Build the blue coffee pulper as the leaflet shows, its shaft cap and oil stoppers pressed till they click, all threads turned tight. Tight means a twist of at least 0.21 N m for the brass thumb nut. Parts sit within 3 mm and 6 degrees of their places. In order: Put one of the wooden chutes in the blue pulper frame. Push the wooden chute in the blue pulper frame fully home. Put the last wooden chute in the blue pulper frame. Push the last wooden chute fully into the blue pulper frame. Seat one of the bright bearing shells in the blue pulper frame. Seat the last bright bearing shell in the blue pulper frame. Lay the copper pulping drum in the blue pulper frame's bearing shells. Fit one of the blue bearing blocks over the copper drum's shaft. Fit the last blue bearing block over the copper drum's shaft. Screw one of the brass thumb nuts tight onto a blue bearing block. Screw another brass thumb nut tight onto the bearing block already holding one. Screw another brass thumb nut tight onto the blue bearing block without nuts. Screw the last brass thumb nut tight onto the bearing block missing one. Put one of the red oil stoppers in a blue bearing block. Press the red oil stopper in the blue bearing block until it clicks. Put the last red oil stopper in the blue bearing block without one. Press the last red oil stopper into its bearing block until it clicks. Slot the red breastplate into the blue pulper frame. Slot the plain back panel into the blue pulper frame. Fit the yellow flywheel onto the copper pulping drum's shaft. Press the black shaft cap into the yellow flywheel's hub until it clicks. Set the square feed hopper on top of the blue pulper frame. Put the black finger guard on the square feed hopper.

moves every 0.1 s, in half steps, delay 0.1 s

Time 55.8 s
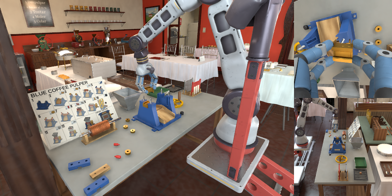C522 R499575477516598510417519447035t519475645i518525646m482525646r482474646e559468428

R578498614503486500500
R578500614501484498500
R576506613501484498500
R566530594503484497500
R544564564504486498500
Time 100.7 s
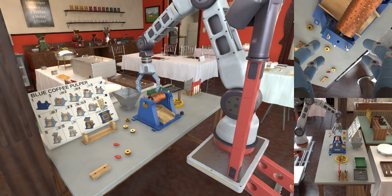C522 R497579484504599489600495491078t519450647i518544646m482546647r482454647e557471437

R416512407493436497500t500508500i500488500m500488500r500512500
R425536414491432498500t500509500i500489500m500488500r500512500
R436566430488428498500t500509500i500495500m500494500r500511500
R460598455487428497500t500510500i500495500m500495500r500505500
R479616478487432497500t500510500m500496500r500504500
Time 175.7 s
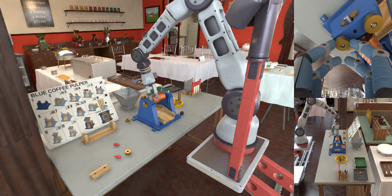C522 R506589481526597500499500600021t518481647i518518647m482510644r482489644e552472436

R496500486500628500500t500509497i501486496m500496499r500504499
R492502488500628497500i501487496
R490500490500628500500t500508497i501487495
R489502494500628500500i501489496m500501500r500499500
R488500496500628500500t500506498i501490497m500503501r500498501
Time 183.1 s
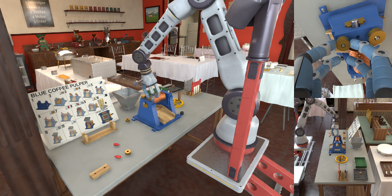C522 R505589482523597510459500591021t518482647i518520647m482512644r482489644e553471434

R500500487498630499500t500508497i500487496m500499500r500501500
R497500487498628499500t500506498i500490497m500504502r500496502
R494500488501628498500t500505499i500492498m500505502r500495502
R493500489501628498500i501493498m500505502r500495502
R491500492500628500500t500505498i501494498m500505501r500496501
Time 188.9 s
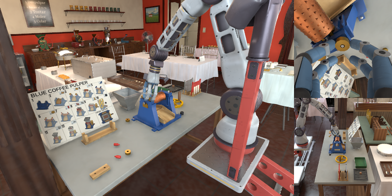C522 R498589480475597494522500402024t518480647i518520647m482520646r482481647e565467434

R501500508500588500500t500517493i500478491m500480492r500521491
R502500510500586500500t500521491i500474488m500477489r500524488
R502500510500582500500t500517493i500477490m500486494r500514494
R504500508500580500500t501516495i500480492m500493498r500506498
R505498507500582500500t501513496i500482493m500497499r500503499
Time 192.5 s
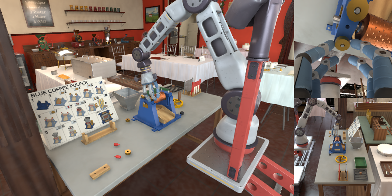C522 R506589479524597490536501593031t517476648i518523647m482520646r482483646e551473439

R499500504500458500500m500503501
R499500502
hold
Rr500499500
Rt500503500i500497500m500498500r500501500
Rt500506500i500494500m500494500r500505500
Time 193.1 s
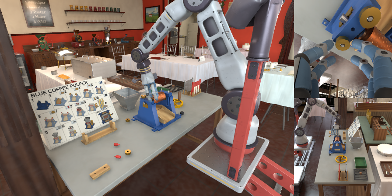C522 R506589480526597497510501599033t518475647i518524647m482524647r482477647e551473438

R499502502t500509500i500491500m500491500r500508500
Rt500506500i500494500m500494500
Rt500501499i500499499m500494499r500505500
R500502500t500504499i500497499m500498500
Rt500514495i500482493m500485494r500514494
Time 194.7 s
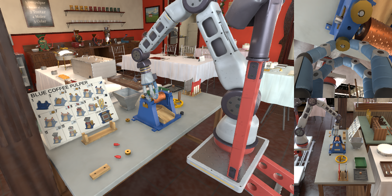C522 R505590479523597489539501592021t517482647i518518646m482504642r482495642e551474439

R502500494498542499500t500529485
R504500495498528499500
R505500497498514499500t500528485i500460477m500474483r500526484
R507500495
hold
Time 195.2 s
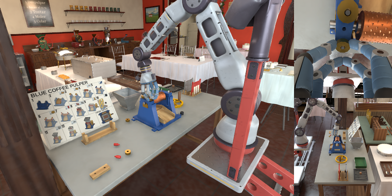C522 R504590479519597483562501578018t519483646i518518646m482504642r482495642e551474441

hold
R504500495500512497500
R505500494500524497500
R503500493498532499500
R502500494498530499500
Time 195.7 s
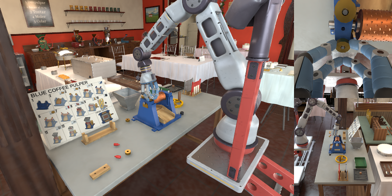C522 R504590479519597482568500573019t518483646i518518646m482504642r482494642e552474441

R503500497500520500500
R501500498
hold
hold
R501500498498514499500
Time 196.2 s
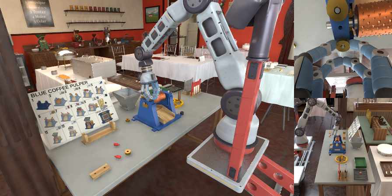C522 R504590478516597480577501563019t518483647i518518646m482504642r482494642e552474441

R500500497498526499500
R500500497500532500500
R500500497500532500500
R498500499500534500500
R498500499500532500500
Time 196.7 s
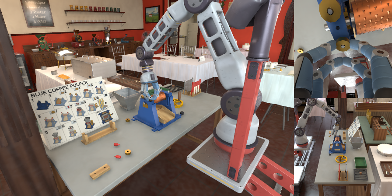C522 R504590477512596477588501548019t518483647i518518646m482504642r482494642e553473442

R498500499500522500500
hold
hold
R503498500501496498500t501523490i500468484m500480488r500520488
R504498498501490498500t500508498i500488497m500493497r500507497
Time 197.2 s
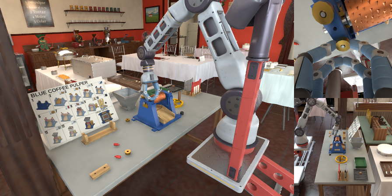C522 R503590477509596475594501535019t517483647i518518646m482504642r482494642e554473442

Rt500500499i500500501m500500501r500500501
R501498498t500500499i500501500m500501500r500499500
Rt500500499
Ri500501499m500500499r500500499
Rt500498499i500502499m500502499r500498499
Rt501494499i500506499m500510501r500490501
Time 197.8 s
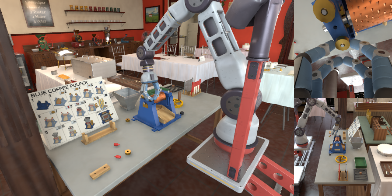C522 R504589477511596476592500540025t517480647i518520647m482507643r482492643e554473441

Rt501492500i500507500m500515503r500486503
Rt501496500i500504500m500515503r500487503
Rt501500501m500510503r500491503
Rt500502500m500506501r500495501
Ri500499500m500503501r500497501
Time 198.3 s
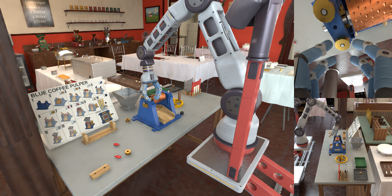C522 R504589477511596476592500539036t518474647i518526646m482523646r482478646e554473441

R499488502502498501500t500499500i500501500m500503500r500497500
R493464502502494501500t500499500
R474452507506476502500i500501500r500498500
R447458514509450505500
R424472521512430504500
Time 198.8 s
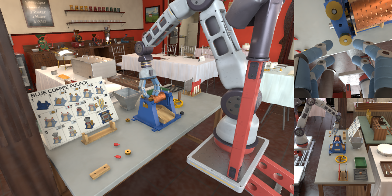C522 R500583478511597480587500549036t518474647i518526646m482526646r482474646e555472439

R413482525512422504500
R412496524513418500500
R417510523511416496500
R427528518511416493500
R441546516509418492500
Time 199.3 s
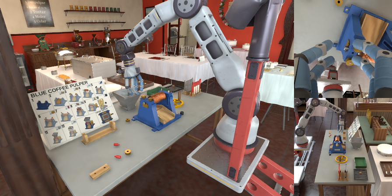C522 R480581484519598500535493593037t518474647i518526646m482526646r482474646e542478439

R452564512507418488500
R461578510505420484500
R464584507506420479500
R468586505505420478500
R469588506504422475500
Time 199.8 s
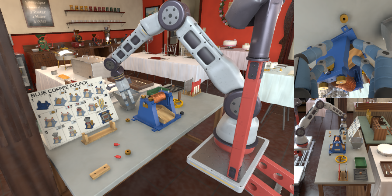C522 R470596487524595519472488595037t518474647i518526646m482526646r482474646e527488440

R474584507503428474500
R476572504503440474500
R483554505501454480500
R489532501502472488500
R496514502501488496500
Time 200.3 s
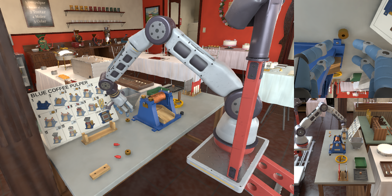C522 R463616489528589536422499562037t518474647i518526646m482526646r482474646e514500439

hold
hold
hold
R503510505500498500500
R507520511
R510530513500498500500
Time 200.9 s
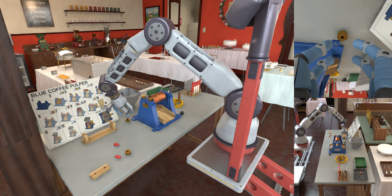C522 R463617490528588538420500560037t518474647i518526646m482526646r482474646e513502439

R510530513500498500500
R511532512
R510532513
R510530513
R508524512
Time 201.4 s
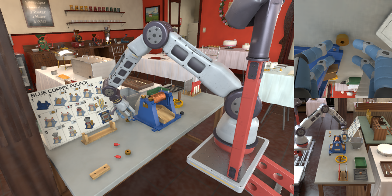C522 R465625493528588538419500559037t518474647i518526646m482526646r482474646e511505442

R505514507
R502506501
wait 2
Rt500503500i500497500m500497500r500503500
Rt500507500i500494500m500494500r500506500
Rt500510500i500490500m500490500r500509500
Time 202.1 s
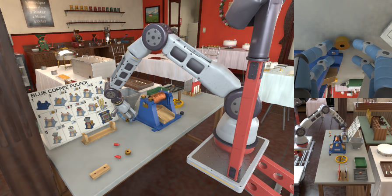C522 R466628494528588538419500559036t518474647i518526646m482526646r482474646e511507444

Rt500505500i500496500m500496500r500504500
Rt500504500i500496500m500496500r500504500
Rt500503499i500497499m500498499
Rt500507497i500490497m500492497r500508497
Rt500511496i500484495m500486495r500513495
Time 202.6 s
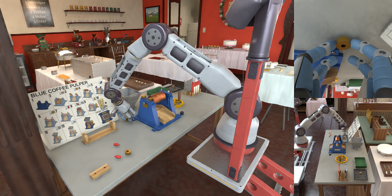C522 R466628494528588538419500559023t518482647i518521647m482518646r482482646e511507444

Rt500511496i500482494m500486495r500514495
Rt500508498i500487496m500495499r500505499
Rt500505499i500492498m500504502r500496502
R502488501
R502464501i500491497m500503501r500497501
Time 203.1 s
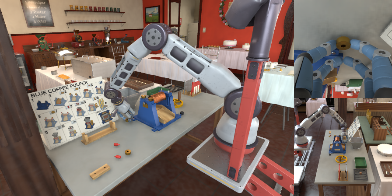C522 R466628494528588538419500559022t518482647i518520646m482509643r482491643e511507444

R500430500496490502500i500492498m500502501r500498501
R500398500492476504500t500505498
R502376501487460503500t500506498
R503366503487448503500
R517368508487438503500i500490497m500499499r500501499
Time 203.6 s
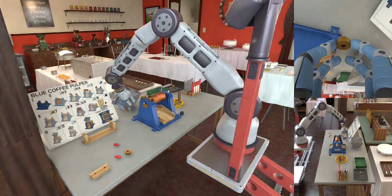C522 R466606495519591537409502542022t518482647i518520647m482511645r482488645e521494441

R536374519489430504500t500507497i500489496m500497498r500503498
R565398534492428504500t500508497i500487496m500496498r500504498
R594428550496428505500t500509496i500486495m500495498r500505498
R610460558501434506500t500511496i500483494m500494498r500506498
R612478559503440505500m500495498
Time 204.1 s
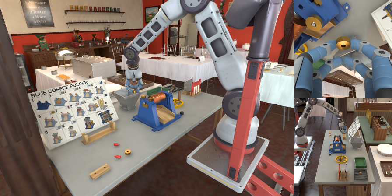C522 R480581502493593535401499483021t518483646i518520647m482507643r482492643e548474436

R604486556505446504500t500512496i500481493m500495498r500505498
R595490551506454505500i500482494
R586490543507458503500
R580492541509460502500t500510496i500487495m500499500r500501500
R577494542509462502500t500508497i500489496m500502501r500498501
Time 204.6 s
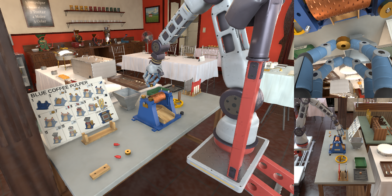C522 R504578515474591532417497444021t518483647i518519647m482506642r482493642e568467435

R577498542510464503500t500504499i500494498m500506503r500494503
R565508534510468503500r500494502
R541526523506480502500i500493498
R518538509503490500500
R504526501
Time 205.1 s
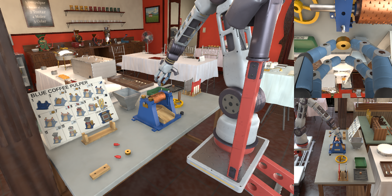C522 R518581523464588531433499425022t518482647i518520647m482512645r482487645e575466438

R501508498
hold
hold
hold
R500500497498500499500
R498502496497500497500
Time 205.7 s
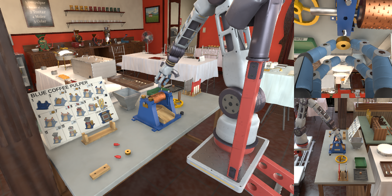C522 R519583523464588531434499425022t518482647i518520647m482512645r482487645e575467440

R498502496497500497500
hold
R500504497
R498508499
R500512500
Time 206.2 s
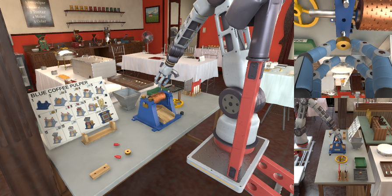C522 R519584522465589529434499425022t518482647i518520647m482512645r482487645e574467440

R500512500
R500512500
R500512500
R500512500
R501508498
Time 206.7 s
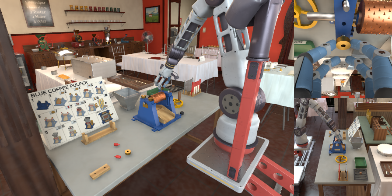C522 R518586523465589529434499425022t518482647i518520647m482512645r482487645e573468442

hold
hold
R500502500494514495500r500501500
R500502503488528490500t500502499i500497499
R499504504484538487500t501500500i500500501r500499500
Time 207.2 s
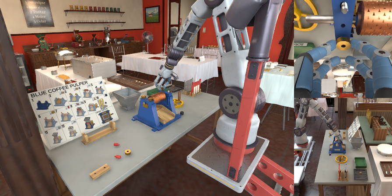C522 R518588523469590529430499429022t518482647i518520647m482512645r482487645e573468442

R501504506483546486500t500501500i500501500r500499500
R499504507480554484500t500501500
R502504507483566486500
R505502504492580494500i500499500
R509500502498590499500i500498500
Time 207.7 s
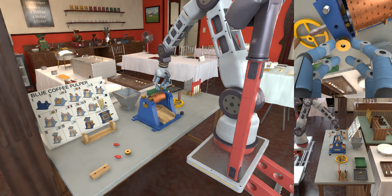C522 R520589524492597524405500467026t518480648i518522647m482512645r482486645e567471446

R508500499500596500500
R508500499500600500500t500503499
R510500498500606500500
R511500496500616500500
R509500492501622498500t501504499
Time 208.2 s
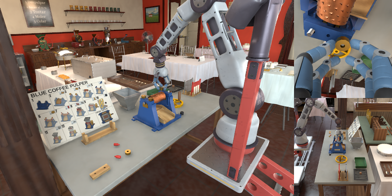C522 R523589524513597522414500550024t518480648i518521647m482512645r482486645e561473448

R506500489501624498500i500498499
R503500487500622500500t501504498
R501500486500622500500t501505498
R498502486500624500500t500505498
R496500489502624501500i500497500
